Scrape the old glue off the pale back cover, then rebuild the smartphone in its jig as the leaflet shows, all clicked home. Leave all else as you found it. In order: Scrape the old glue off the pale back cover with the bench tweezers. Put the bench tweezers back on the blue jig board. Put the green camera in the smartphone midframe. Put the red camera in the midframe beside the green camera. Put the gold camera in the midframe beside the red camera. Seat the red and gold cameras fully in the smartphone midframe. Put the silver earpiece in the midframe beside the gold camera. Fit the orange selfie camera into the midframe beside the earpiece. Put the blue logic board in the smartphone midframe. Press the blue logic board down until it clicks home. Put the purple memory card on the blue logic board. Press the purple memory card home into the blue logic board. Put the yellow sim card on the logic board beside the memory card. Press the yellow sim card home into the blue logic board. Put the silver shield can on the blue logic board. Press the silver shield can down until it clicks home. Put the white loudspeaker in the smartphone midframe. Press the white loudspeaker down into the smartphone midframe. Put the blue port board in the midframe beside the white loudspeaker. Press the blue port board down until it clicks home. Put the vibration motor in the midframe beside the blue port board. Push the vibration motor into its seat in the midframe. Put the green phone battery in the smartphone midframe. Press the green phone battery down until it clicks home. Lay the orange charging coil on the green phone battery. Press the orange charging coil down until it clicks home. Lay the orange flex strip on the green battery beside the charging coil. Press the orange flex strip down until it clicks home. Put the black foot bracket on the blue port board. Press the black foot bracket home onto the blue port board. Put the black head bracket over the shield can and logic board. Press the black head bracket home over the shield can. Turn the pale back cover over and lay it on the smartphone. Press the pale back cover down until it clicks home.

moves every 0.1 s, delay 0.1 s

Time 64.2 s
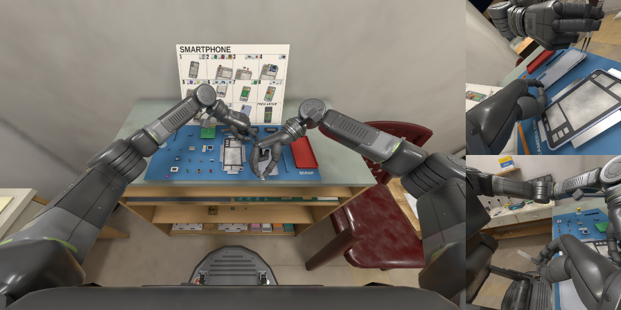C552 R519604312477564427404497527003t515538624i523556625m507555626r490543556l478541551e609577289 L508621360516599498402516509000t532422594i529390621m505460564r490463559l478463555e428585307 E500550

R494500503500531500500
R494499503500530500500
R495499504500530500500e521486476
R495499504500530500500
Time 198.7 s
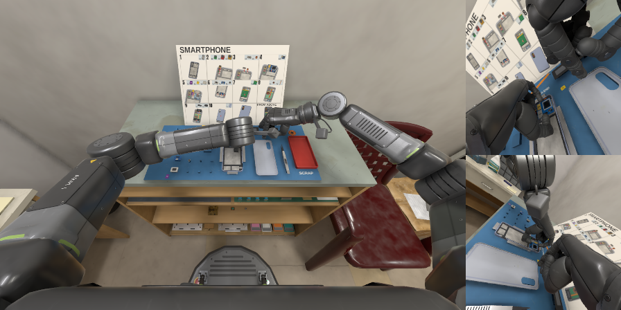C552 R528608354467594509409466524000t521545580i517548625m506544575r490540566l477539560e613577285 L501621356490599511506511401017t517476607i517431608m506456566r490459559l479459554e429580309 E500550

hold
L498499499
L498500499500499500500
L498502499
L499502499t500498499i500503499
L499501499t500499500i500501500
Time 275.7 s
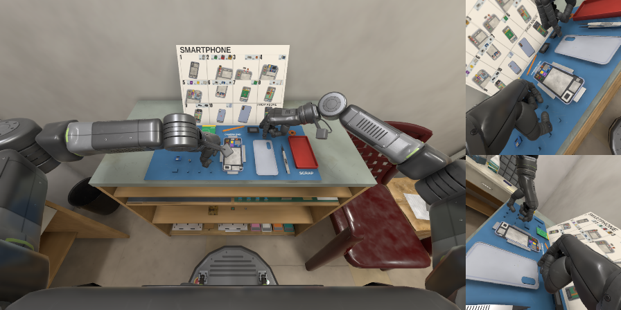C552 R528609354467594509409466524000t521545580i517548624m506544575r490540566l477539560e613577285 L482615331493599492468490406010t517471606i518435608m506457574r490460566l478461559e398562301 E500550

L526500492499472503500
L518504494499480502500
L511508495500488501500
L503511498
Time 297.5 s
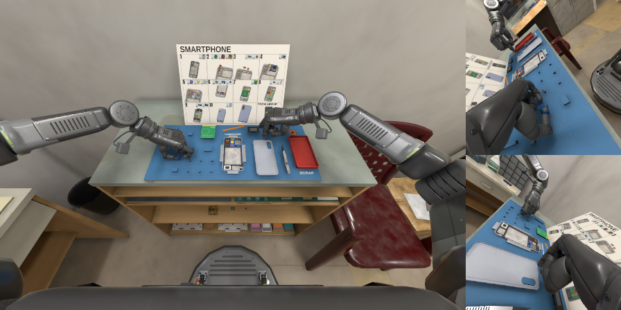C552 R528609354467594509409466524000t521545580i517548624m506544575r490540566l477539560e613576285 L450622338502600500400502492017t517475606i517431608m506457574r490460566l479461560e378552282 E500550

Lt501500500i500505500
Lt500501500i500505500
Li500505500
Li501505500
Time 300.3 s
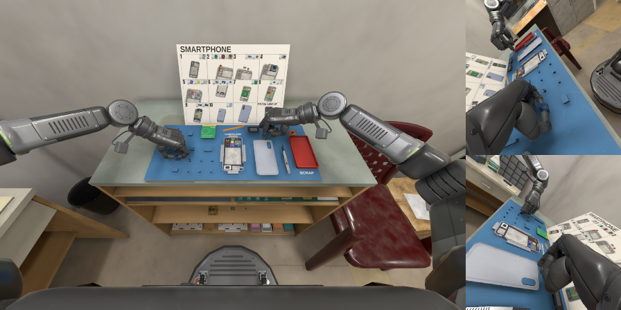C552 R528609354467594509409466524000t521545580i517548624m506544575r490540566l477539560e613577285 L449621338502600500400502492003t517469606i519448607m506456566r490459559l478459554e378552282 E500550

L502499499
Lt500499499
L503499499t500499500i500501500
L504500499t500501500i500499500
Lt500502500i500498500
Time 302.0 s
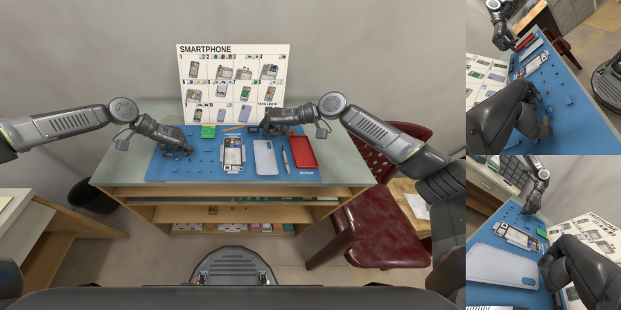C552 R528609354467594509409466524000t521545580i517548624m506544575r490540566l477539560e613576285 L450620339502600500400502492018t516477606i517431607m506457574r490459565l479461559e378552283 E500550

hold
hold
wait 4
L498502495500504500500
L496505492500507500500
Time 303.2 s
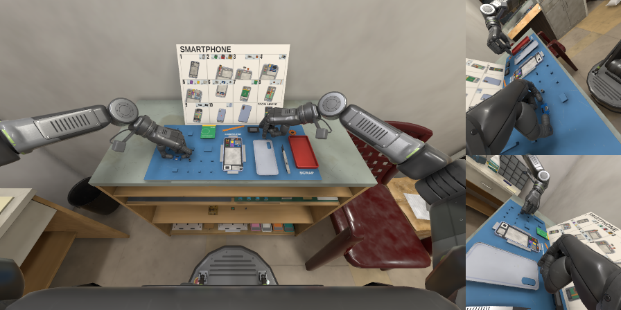C552 R528609354467594509409466524000t521545580i517548624m506544575r490540566l477539560e613576285 L449622338502600500400502499017t516476606i517431607m506457574r490460566l479461560e378553283 E500550

hold
Lt501498500i500502500
Lt501495500i501505500
hold
Li500505500
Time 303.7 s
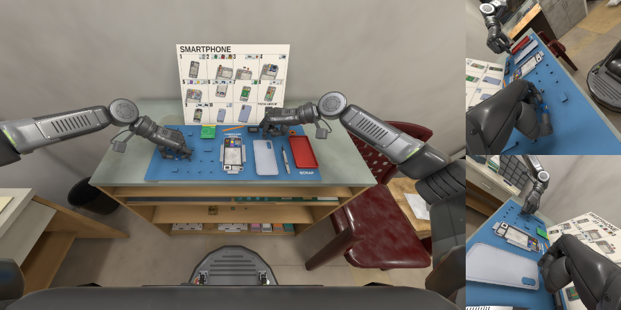C552 R528609354467594509409466524000t521545580i517548624m506544575r490540566l477539560e613576285 L449622338502600500400502499013t517473606i518434607m506457574r490460566l479461560e378553283 E500550

Lt500498500i500505500
Lt500501499i500502499l500500499
Lt500499499i501502499m500500497r500500497l500500498
L500500499l501500497
Lt500496499i500504499m500500497r500500497
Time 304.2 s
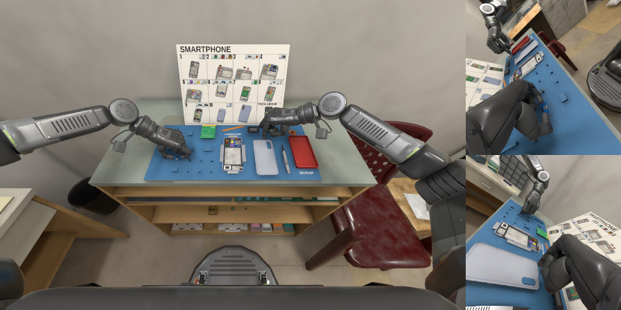C552 R528609354467594509409466524000t521545580i517548624m506544575r490540566l477539560e613576285 L449622338502600500400502499012t517473606i518436608m506457574r490460565l479461559e378553283 E500550

Li500504499m500500497r500500497l501499497
Lm500500497r500500497
Lm500500497
L500493499m500500497r500499498l500499498
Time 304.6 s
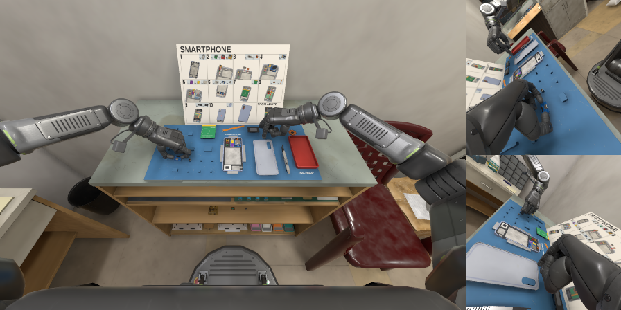C552 R528609354467594509409466524000t521545580i517548624m506544575r490540566l477539560e613577285 L449622338502600500400502499011t518472607i517436608m506456569r490460561l479460555e378553283 E500550

L501481499
L512476497500500500500e503488504
L531481494498499500500e510487512
L548491490496499500500e520490523
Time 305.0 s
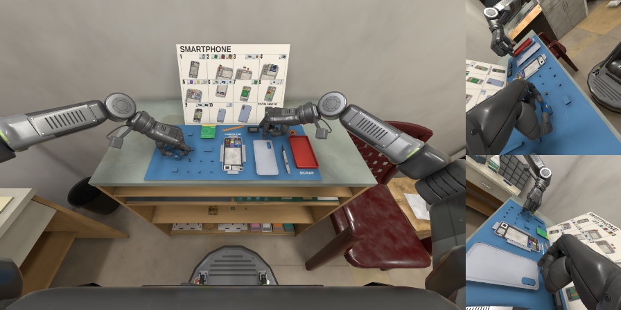C552 R528608354467594509409466524000t521545580i517548624m506544575r490540566l477539560e613576285 L450616338502600500400502499011t518472607i517435608m506456566r491459559l479459553e378551283 E500550

L556495490495498500500
L558499489494497500500
L558499489494497500500
L558499488495498500500e536493529
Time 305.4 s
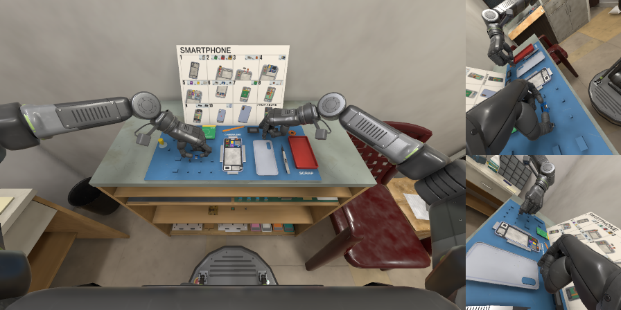C552 R528609354467594509409466524000t521545580i517548624m506544575r490540566l477539560e613577285 L470615334502600493400501496011t518472607i517435608m506457566r491459559l479459553e387548293 E500550

L559499488495498500500e539492528
L554499490495497500500e539495525
L546501491496497500500e535499520
L532505494497498499500e527501514
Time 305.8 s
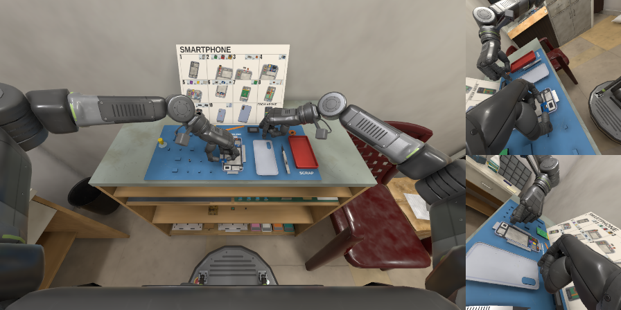C552 R528609354467594509409466524000t521545580i517548624m506544575r490540566l477539560e613576285 L493614329501599485400500493011t518472607i517435608m506457566r491459559l479459553e402546304 E500550

L516508496e514504507
L505512498
L500514499
L499511499
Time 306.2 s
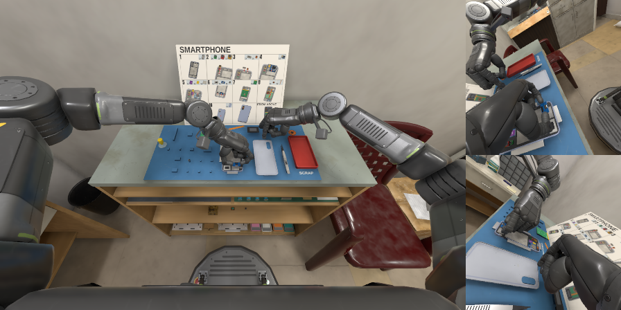C552 R528609354467594509409466524000t521545580i517548624m506544575r490540566l477539560e613577285 L502618328502598483400500491011t518472607i517435608m506457566r491459559l479459553e409547307 E500550

hold
L499500499
hold
Lt499498499i501505497m500499500
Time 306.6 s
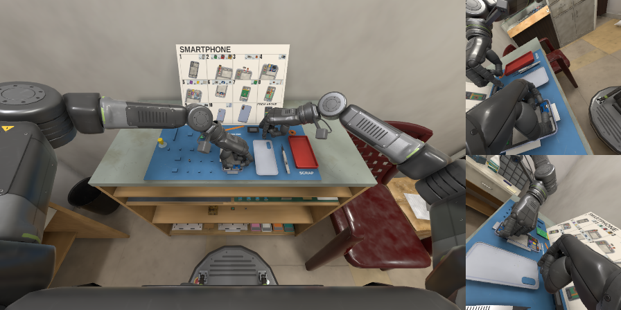C552 R528609354467594509409466524000t521545580i517548624m506544575r490540566l477539560e613577285 L502621328502598483400501491011t518472607i517435608m506457566r491459559l479459553e409549308 E500550

hold
hold
hold
hold
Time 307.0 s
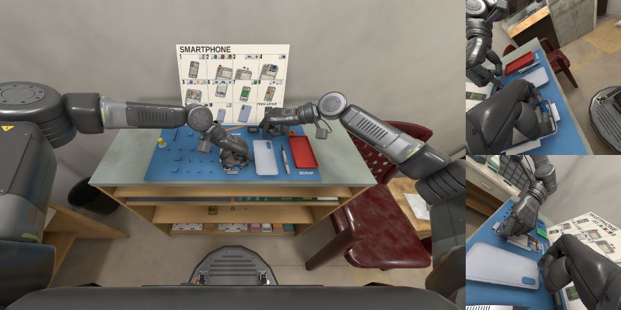C552 R528609354467594509409466524000t521545580i517548624m506544575r490540566l477539560e613577285 L502621328502598483400501491012t517472607i518436608m506456566r491459559l479459553e409549308 E500550

L499499499
L498499499
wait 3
L499500500
L498501500
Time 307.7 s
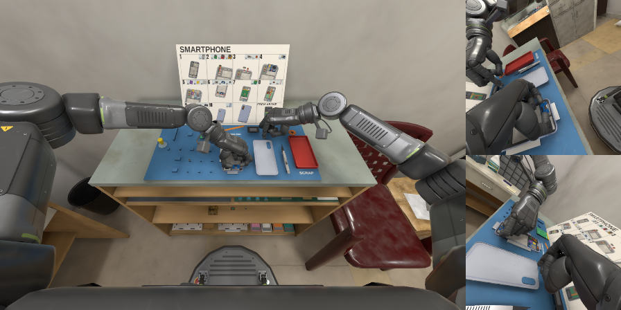C552 R528609354467594509409466524000t521545580i517548624m506544575r490540566l477539560e613577285 L502621328502598483400501491012t517472607i518436608m506456566r491459559l479459553e409549307 E500550

L498501500
L498501499i500503499
L499501499t500499500i500501500
Lt500501500i500499500
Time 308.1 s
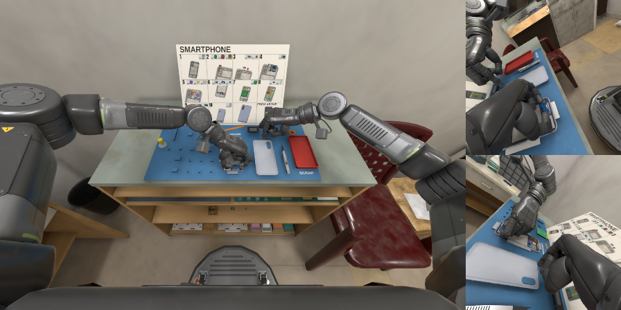C552 R528609354467594509409466524000t521545580i517548624m506544575r490540566l477539560e613577285 L501622328502598483400501491012t517472607i518436608m506456566r491459559l479459553e409550307 E500550

Lt500502500
Lt500503500i500498500
Lt500503500i500497500
Lt500503500
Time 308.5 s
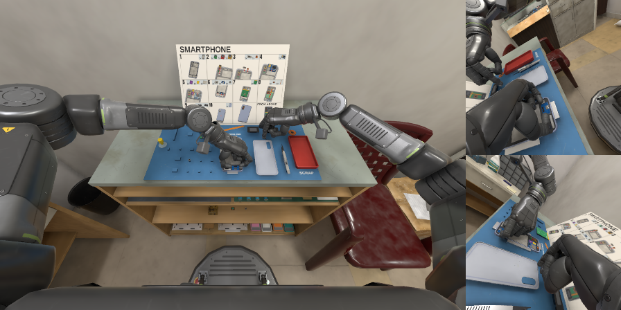C552 R528609354467594509409466524000t521545580i517548624m506544575r490540566l477539560e613577285 L501622328502598483400501491014t517474607i518434608m506456566r491459559l479459553e409550307 E500550

Li500498500
Lt499503500i499497500
L499497499i499497500m500501504r500500502l500501502
L498495499t499501500m500501505r500501505l500501504
L498493499t500499500m500500506
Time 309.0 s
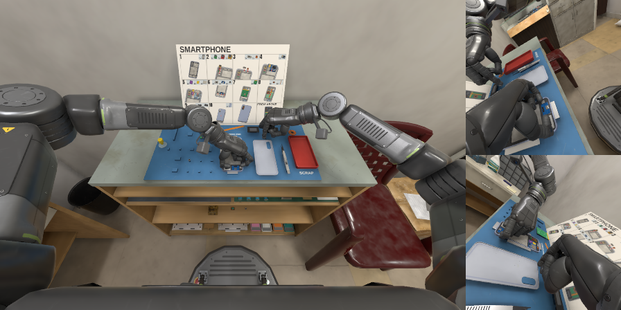C552 R528609354467594509409466524000t521545580i517548624m506544575r490540566l477539560e613576285 L501622328502598483400501491020t517478607i517430608m506456567r491459559l479460554e409550307 E500550

R497499497 L497491499m500500504r499501504l500501504
R488499488 L495485500501499500500m500500503l500500502
R477499477 L489481501501495501500t501497500i501503500r500500502l500500502
R465499465 L474485504503487502500t501492500i501505500e478476486
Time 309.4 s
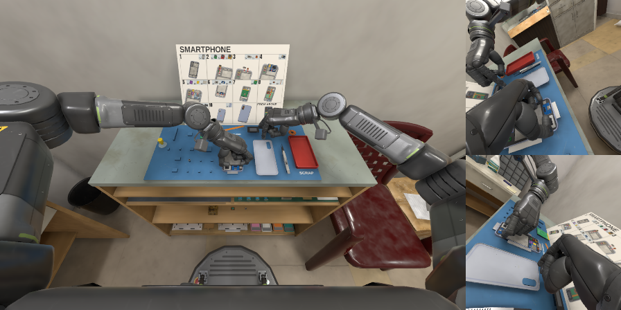C552 R527609352467594509409466524000t521545580i517548624m506544575r490540566l477539560e613577284 L500618328502599483400501491019t517477607i517429608m506456573r490460565l478461559e407548307 E500550

R459499460 L458494507504479502500t501490500i501505500e469473479
R456498457 L448498509506474502500t500492499i500505500
R458500458 L446499509506472502500t500500499i500505500e465479470
R467503467 L448497509506473502500i500505500e463493468
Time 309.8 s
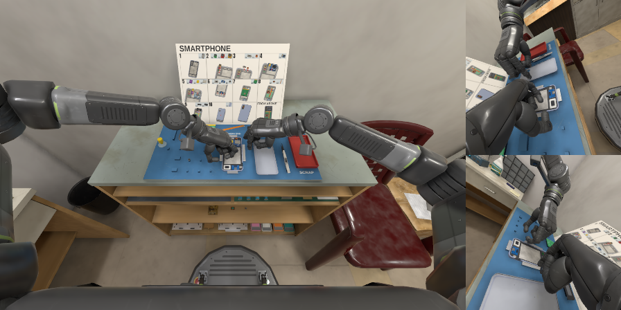C553 R512608338467594509409466524000t521545580i517548624m506544575r490540566l477539560e613576285 L486614331503599489406499467008t518468607i518435608m506457574r490460566l478461560e396537299 E500550

R477511477 L449499509506473503500t500501500e462506467
R489518489 L451501509505474503500t500498500e467511469
R496519495 L456500510505476503500t500499500e474509473
R500513499 L471504506504484502500t500498499i500503499m500500499r500500498l501500499e486505484
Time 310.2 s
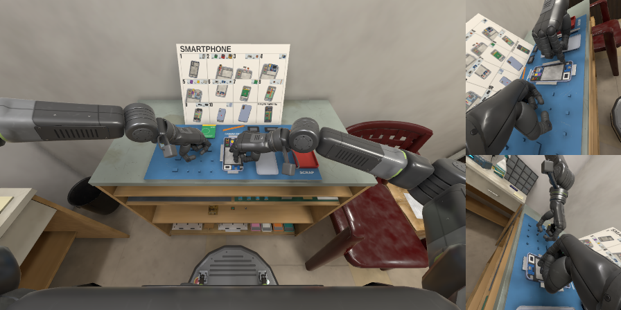C552 R502612328467594509409466524000t521545580i517548624m506544575r490540566l477539560e611578287 L466615335503600498424501435006t517469606i518439608m506457574r490460566l478461560e383538286 E500550

L486511502502492501500t500499500i500501500m500500501r499500500l501500500e495507495
L497509500t500499500i500502499m499500500e499506500
Lt500499500i500499500m500500501r500500501
Lt500499500
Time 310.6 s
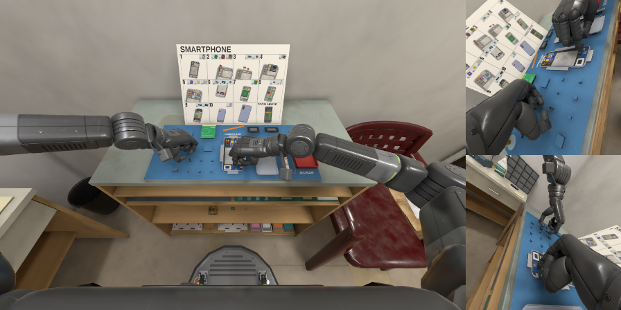C552 R502616328467594509409466524000t521545580i517548624m506544575r490540566l477539560e610580286 L458618337501600501435502424004t517467606i518441608m506457574r490460566l479461559e378540282 E500550

R501498499 L500499499
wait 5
R501499499 L501499499
hold
hold
hold
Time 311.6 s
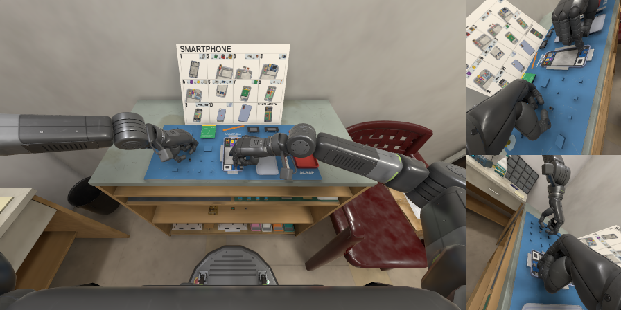C552 R502616328467594509409466524000t521545580i517548624m506544575r490540566l477539560e610580286 L458618337501600501435502424003t517467606i518440608m506457574r490460566l479461560e378541282 E500550

R500504501 L504501496
R500508502 L507504494500499500500
R500510501 L506506494
R500509499 L503506497
R501512499i500503501 L501504498
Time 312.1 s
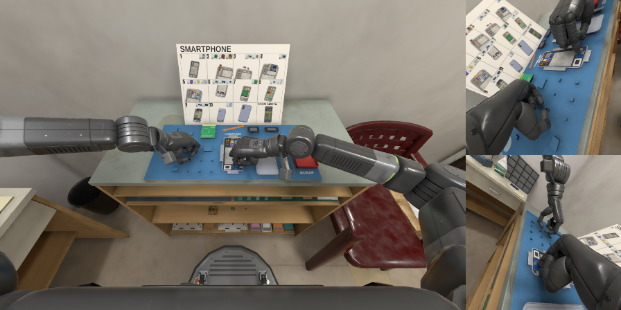C552 R502618329466594509409465524000t521545580i517547624m506544575r490540566l477539560e610581286 L460620336501600501435502424003t517467606i518440608m506457574r490460566l479461560e379542283 E500550

R502514499
R502514499
Ri499503501
Ri499503501 Lt500495500i500505500
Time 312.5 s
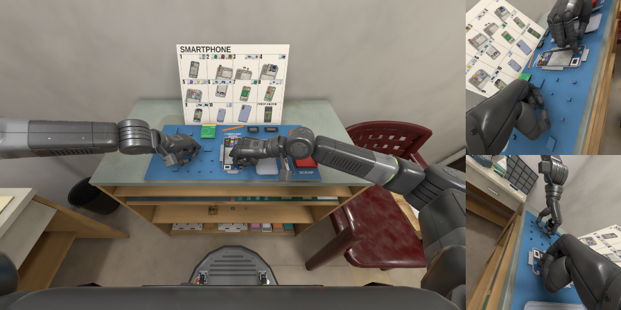C552 R502618330465593510410464524000t521545580i517548624m506544575r490540566l477539560e610582286 L460621336501600502435502424003t517467606i518440608m506457574r490460566l479461560e379543284 E500550

R500514499
hold
Ri499502501 Li501505500
Li501505500
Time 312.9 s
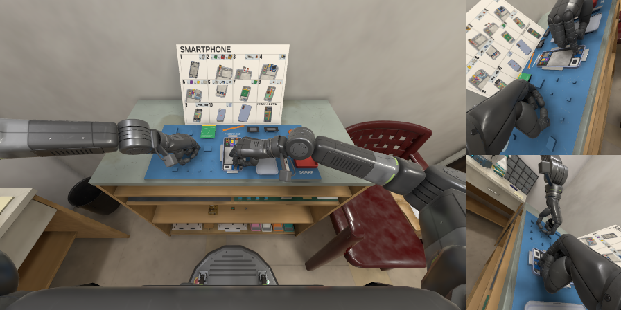C552 R502618330465593510410464524000t521545580i517548624m506544575r490540566l477539560e610582286 L460621336501600502435502424000t517462606i519444608m506457574r490460566l479461560e379543284 E500550

Ri500501500 Lt500499500
Ri500500499 Lt500497500
Lt500496500
Ri499503501 Lt500496500
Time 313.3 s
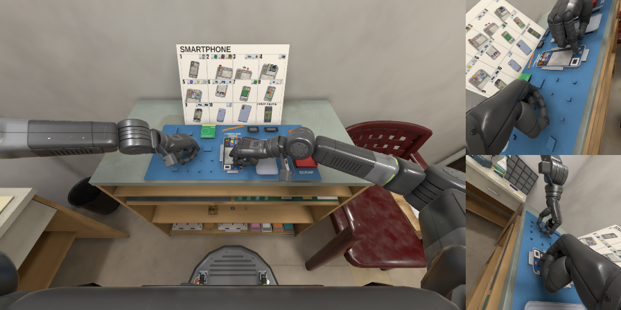C552 R502618330465593510410464524000t521545580i517548624m506544575r490540566l477539560e610582286 L460621336501600502435502424000t517461606i519448608m506457574r490460566l479461560e379543284 E500550

Ri499504502 Lt500499499i500503498m500500499
R501511499i500498500 Lt501498498i501505498m500500497r500500497l500500498
R501505499i500499500
R499500500i500497499 Lm500500497r500500497l500500497
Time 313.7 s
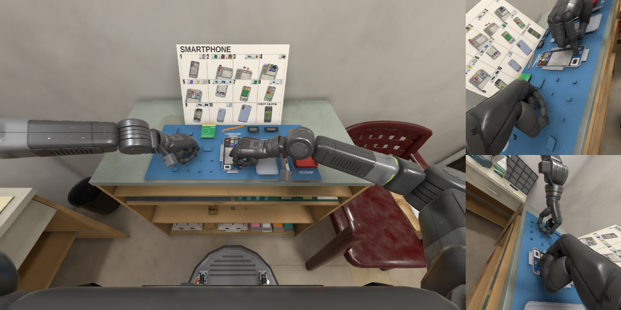C552 R502618330465593510410464524000t521545580i517548624m506544575r490540566l477539560e610582286 L460621336501600502435502424000t517460606i519449608m507457573r490460565l479461559e379543284 E500550

R499495500i501496498 Li500503498m500500497r500500497l500500497
R499486500i501495498 Lm500500497r500500497
R500475500i500499500e502486505 Lm500500497l500499498
R507472505i499503501 Lm500500497r500499498l500499498
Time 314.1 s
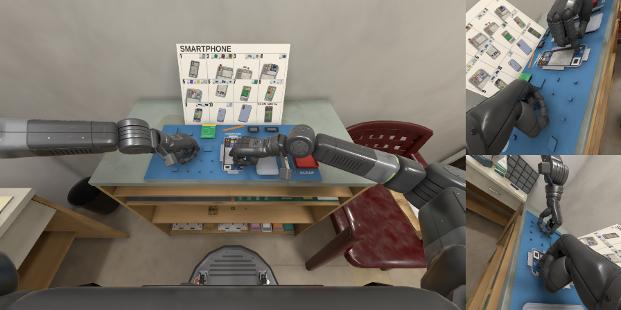C552 R502616329467594509409466524000t521545580i518544623m506544575r490540566l477539560e610581286 L460621336501600501435502424000t518460606i520449608m507457569r490460561l479461556e379543283 E500550

R517477514i499504502 Lm500499498
R529486526
R537493534i500501500 Lr499499499
R542497538
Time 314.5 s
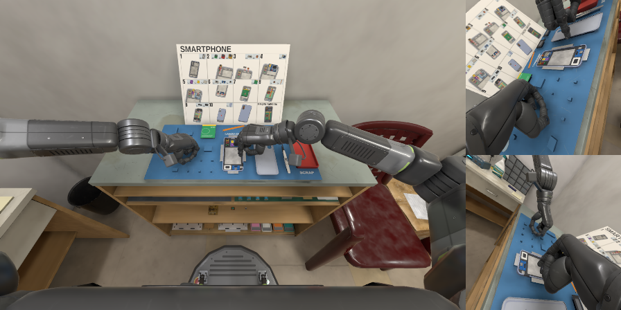C552 R508608334467594509409466524000t521545580i517548624m506544575r490540566l477539560e612575286 L460621336501600501435502424000t518460606i519449608m507456567r490459559l478460554e379543284 E500550

R542499538
R537501534i500498500
R529502527
R518503517
